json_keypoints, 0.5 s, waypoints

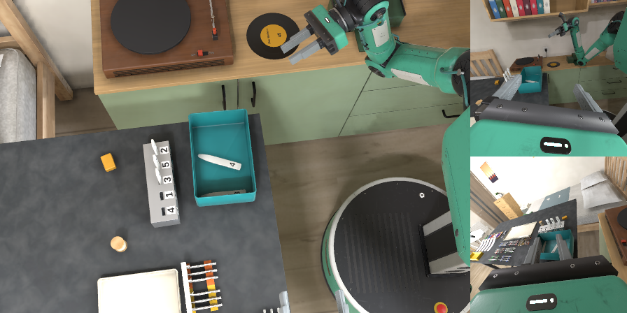R 494 -343 317, 85 43 -30, 36 -89 -26, 32. L 489 204 296, 5 -98 -17, -97 -1 -26, 110. Camera 644 269 1338, -1 -33 -94, -100 4 0
{"right": {"points": [392.4, -395.3, 352.8, 485.1, -320.3, 323.6, 503.8, -366.6, 310.0]}, "left": {"points": [482.2, 322.0, 315.8, 425.9, 203.3, 278.8, 551.5, 204.4, 312.5]}}

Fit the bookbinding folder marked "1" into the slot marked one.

{"right": {"points": [571.1, -291.2, 345.9, 660.1, -238.2, 279.9, 670.4, -288.6, 273.7]}, "left": {"points": [482.3, 322.4, 315.4, 426.0, 203.7, 278.4, 551.5, 204.9, 312.2]}}
